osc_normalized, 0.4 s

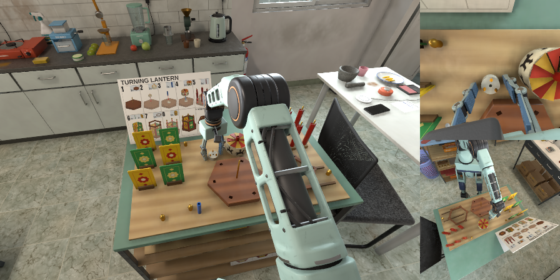R 584 290 36, 0 0 -100, 64 -77 0, 66. Base. Camera -1 155 721, 68 17 -71, 25 -97 0

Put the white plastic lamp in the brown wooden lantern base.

[0.001, 0.002, 0.000, 0.000, 0.000, 0.000, 0.53, 0.000, 0.000, 0.000]
